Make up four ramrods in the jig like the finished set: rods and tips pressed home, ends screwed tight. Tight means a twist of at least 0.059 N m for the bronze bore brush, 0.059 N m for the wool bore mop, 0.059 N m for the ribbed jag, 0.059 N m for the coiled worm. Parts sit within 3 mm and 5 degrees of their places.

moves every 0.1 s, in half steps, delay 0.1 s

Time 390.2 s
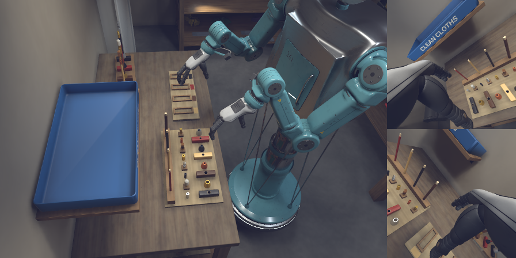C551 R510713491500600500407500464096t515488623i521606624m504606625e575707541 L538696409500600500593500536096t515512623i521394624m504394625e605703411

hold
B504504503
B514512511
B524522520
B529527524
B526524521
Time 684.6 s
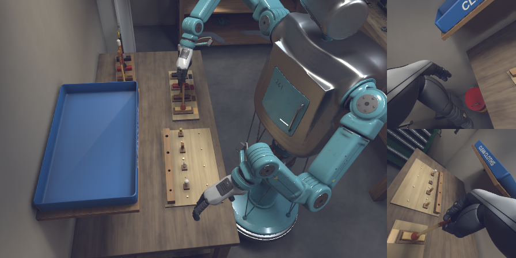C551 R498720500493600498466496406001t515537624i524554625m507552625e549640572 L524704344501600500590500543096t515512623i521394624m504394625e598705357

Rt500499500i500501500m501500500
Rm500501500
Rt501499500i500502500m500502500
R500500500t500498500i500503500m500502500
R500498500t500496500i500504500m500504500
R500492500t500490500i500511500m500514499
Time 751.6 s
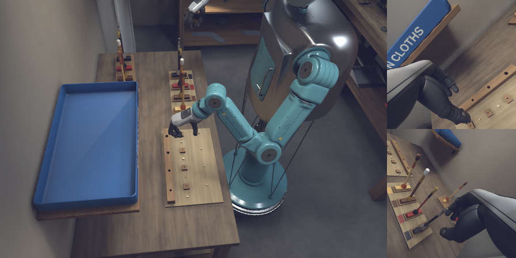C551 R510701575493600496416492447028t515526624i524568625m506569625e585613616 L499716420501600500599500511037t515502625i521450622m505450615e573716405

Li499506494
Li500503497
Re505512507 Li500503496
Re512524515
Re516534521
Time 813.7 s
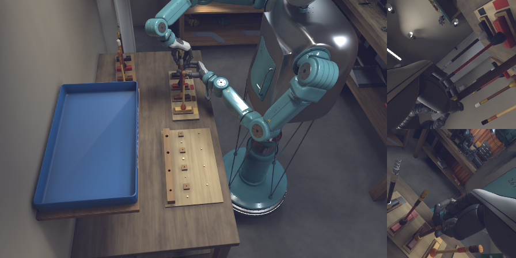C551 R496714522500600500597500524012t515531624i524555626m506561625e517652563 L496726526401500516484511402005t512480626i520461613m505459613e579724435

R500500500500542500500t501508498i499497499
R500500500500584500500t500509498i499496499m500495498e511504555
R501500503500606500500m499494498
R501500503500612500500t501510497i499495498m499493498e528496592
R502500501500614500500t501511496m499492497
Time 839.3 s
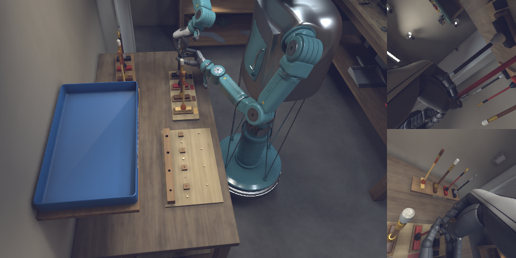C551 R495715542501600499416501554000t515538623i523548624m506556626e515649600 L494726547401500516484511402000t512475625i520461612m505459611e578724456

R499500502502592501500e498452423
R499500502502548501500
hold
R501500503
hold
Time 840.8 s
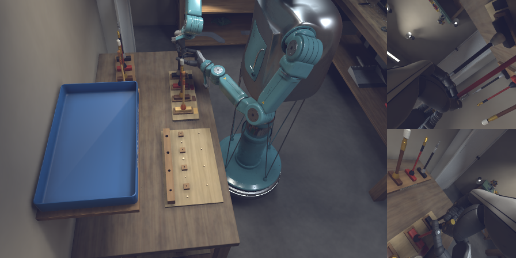C551 R495715543500600500464500593013t515532624i523556624m506562625e514641584 L494726547401500516484511402000t512475625i520461611m505459610e578724456

R500500500500496500500t500501500i500501500
R500500500498458499500i500498500
R502500501498416499500e507474544
R502500501500394500500t500501501
R502500501500388500500e518470576
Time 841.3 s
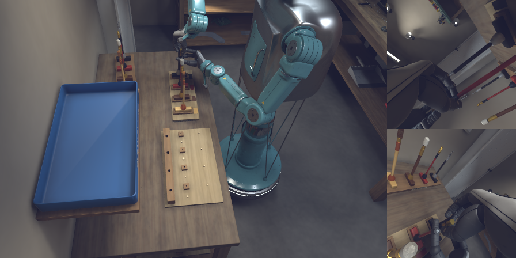C551 R495715542500600500437500578019t515530624i524563625m506563625e515638589 L494726547401500516484511402000t512475625i520461611m505459610e578724456

R502500501500388500500
R502500501500388500500e531482598
R502500501498388499500
R499498502498388499500e543492589
R499500502500392500500
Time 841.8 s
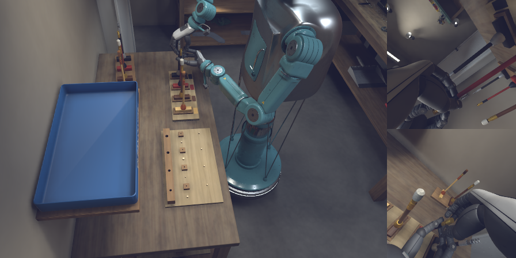C551 R495715543500600500401500484018t515530625i524563625m506563625e522633612 L494726547401500516484511402000t512475625i520461611m505459610e578724456

R499500502500396500500e530466533
R497500501498420499500
R496496500498450499500
R498498499498468499500
R498498499500472500500e500468473
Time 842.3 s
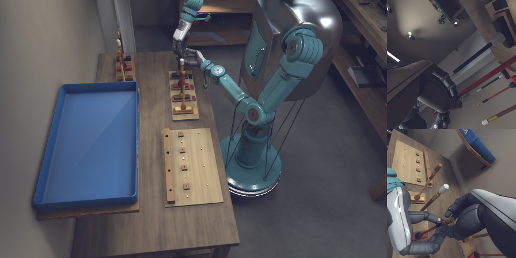C551 R495715543500600500443501418018t515530625i524563625m506563625e528625619 L494726547401500516484511402000t512475625i520461611m505459610e578724456

R497500501500472500500e499490488
R497500501500472500500
R500502500500472500500
R500500500500468500500
R500500500500452500500e495596542
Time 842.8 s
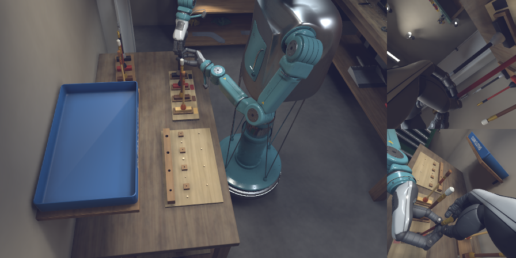C551 R495715543500600500465500406018t515530625i524563625m506563625e528627619 L494726547401500516484511402000t512475625i520461611m505459610e577724455

R500500500500434500500e491608527
R498502504500422500500
R499500502500408500500
R498498499499394502500
R498500499499386502500
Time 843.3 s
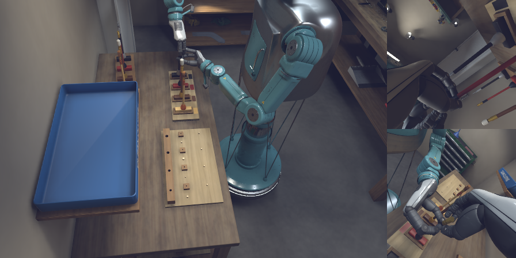C551 R495715543501600501526501404018t515530625i524563625m506563625e524649622 L494726547401500516484511402000t512475625i520461611m505459610e578724456

R500500500500386500500e458514401
R501500498502386501500
R499500497502386501500e473494393
R498500499502386501500
R497498501503394504500e489486419
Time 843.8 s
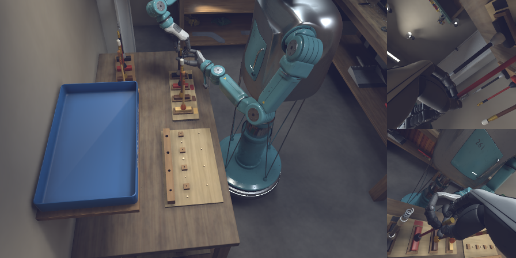C551 R495715543501600499597499474018t515530625i524563625m506563625e515653597 L494726547401500516484511402000t512475625i520461611m505459610e578724456

R499500502503434504500
R497500501504476502500
R499500502502496501500
hold
hold
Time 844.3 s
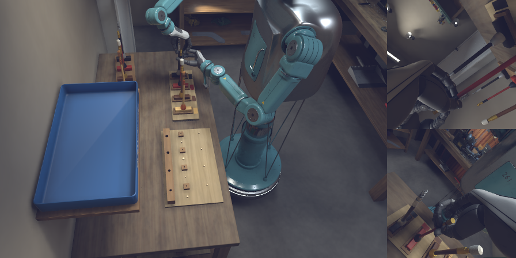C551 R495715543501600500597499524018t515530625i524563625m506563625e513652586 L494726547401500516484511402000t512475625i520461611m505459610e577724455

Rt500504500i500499501m500497500
Rt500506500i500497501m500495500
Rt500506500i500496500m500495500
Rt500506500i500494500m500495500
Rt500506500i500494500m500499500
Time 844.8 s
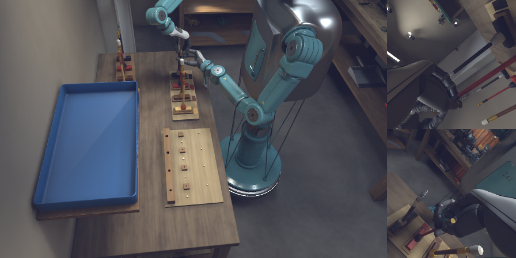C551 R495715543500600500597500524009t515536625i524560626m506559626e513652586 L494726547401500516484511402000t512475625i520461611m505459610e577724455

Rt500501500i500494500
Rt500500499i500493499
Rt500507498i499498499m500496499
Rt500512497i499498499m500494498
Rt501515495i499497498m499492497
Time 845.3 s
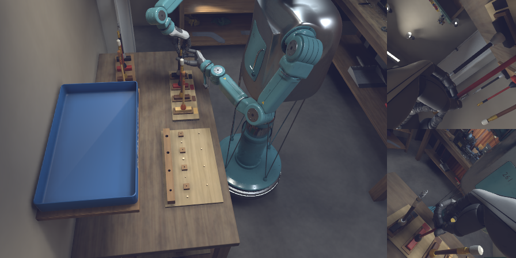C551 R495715543500600500597500524003t515538625i524553625m507559626e513652586 L494726547401500516484511402000t512475625i520461611m505459610e577724456

R500500500500508500500i499496498
R500502500500546500500m499492496
R500502500500588500500t500512496m500491496e507500562
R501500503500608500500
R501500503500612500500
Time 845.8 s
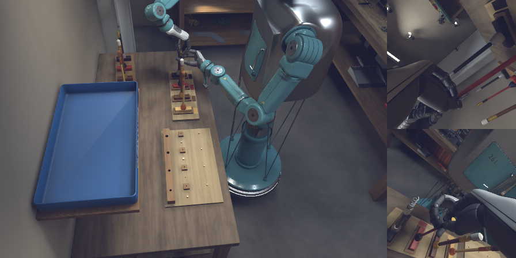C551 R494715543500600500598500481000t516540624i523551624m506559626e514652592 L494726547401500516484511402000t512475625i520461611m506460610e578724456

R502500501500612500500e532492606
R500500500500614500500
R500500500497614501500e543476593
R502500501497610501500
R502500501499596502500
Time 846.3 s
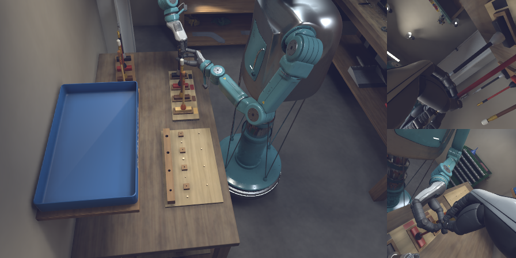C551 R495715543500600501534501406000t516541624i523551624m506559626e522649618 L494726547401500516484511402000t512475625i520461611m506460610e578724456

R500500500500580500500t499511496i500499500e523454530
R498500499500572500500e514430503 Le498502499
R498500499499562502500
R500500500499554502500e506440483
R502502501500548500500e504476493 Le501500498
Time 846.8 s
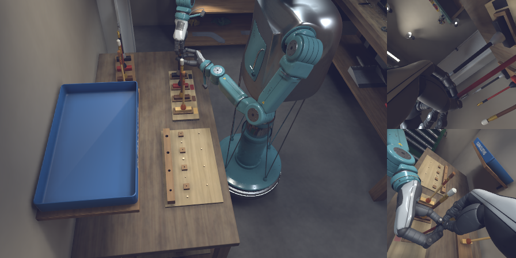C551 R495715543500600501466500406000t516541624i523551624m507559626e528634624 L493726547401500516484511402000t512475625i520461611m505460610e578724456

R500502500501548498500e500518509
R499502502501554498500e499548520 Le501500498
R497502501500572500500e494574517 Le502500496
R497502501501594503500e480572490
R497500501501608503500 Le501500498
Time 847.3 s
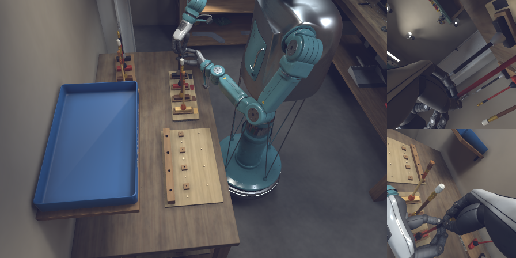C551 R495715543501600500416501446000t516541624i523551624m507559626e527643625 L494726547401500516484511402000t512475625i520461611m505459611e578724456

R496500500499612502500t498511496m499490495
R496502500500614500500e453516407
R497502501502614501500e456504395
R499500502503614499500
R499500502503614499500e476494401
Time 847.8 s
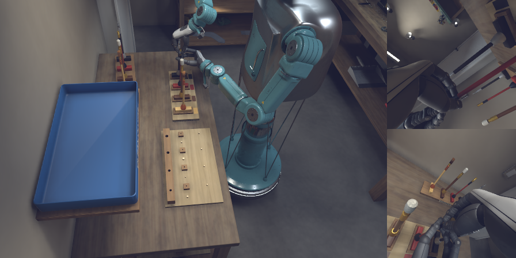C551 R495715542500600499406500535000t516540625i523551624m506558626e517647607 L494726547401500516484511402000t512475625i520461612m505459611e577724456

R499502502503614499500e486462399
R501500503503608499500e495456412
R501500503503572499500t498512496i500501500
Re500492478
R500502504501506498500
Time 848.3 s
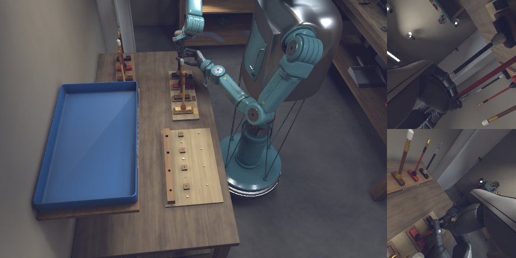C551 R495715542499600500463500593000t515540625i523551624m506558625e514642585 L494726547401500516484511402000t512475625i520461611m505459610e578724456

R501500503
Rt498510497m500493497
Rt499504499m500497499
Rt500499500m500501500
Ri500501500m500501500
R502500501t500499500i500503500m500502500
Rt500499499i500503500m500503500
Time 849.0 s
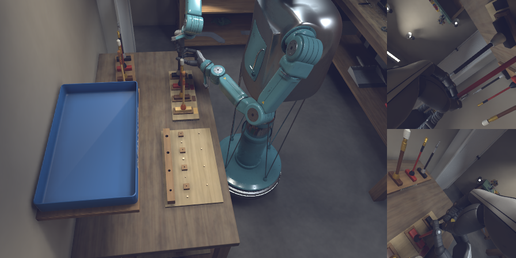C551 R494715542499600500464500593004t515536625i523552624m506559626e514641585 L494726547401500516484511402000t511475625i520462611m505459610e578724456

Rt500495499i500506500m500505500
Rt499493499i500508501m500505500
Rt499494499m500502500
Ri500505501m500499500
R500500500500494500500t500501500
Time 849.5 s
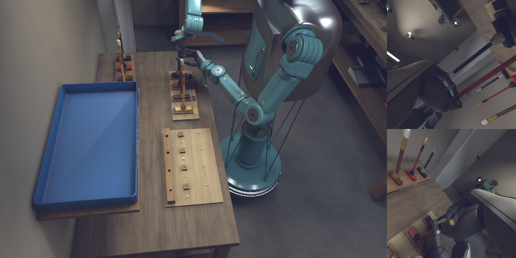C551 R495715543500600500464500593019t515529624i523561625m506564626e514641585 L494726547401500516484511402000t511475625i520462611m506460610e578724456

R500500500500458500500
R500500500500416500500
R502500501500394500500e512470562
R502500501500388500500
R502500501498388499500e525476589
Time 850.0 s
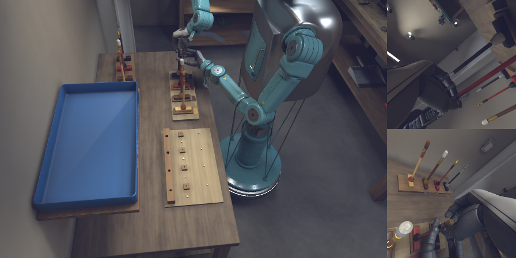C551 R495715543500600500416500554017t515531624i523563625m506563626e515638593 L494726547401500516484511402000t511475625i520462611m506460610e578724456

R502500501498388499500
R501500503500388500500e538492598
R499500502500390500500
R499500502498394499500e540484567
R499500502498398499500
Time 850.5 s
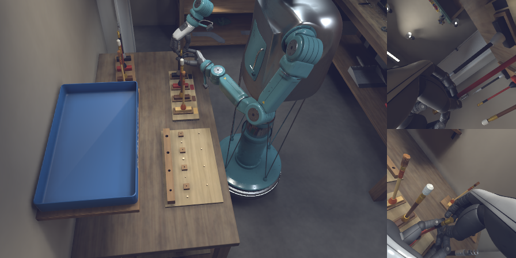C551 R495715543500600501410501456017t515531624i523563625m506563626e524634617 L494726547401500516484511402000t511475625i520462611m506460610e578724456

R497498501498420499500
R496498500498450499500
R497500501500466500500
R500500500500470500500
R497498501500472500500e499474475
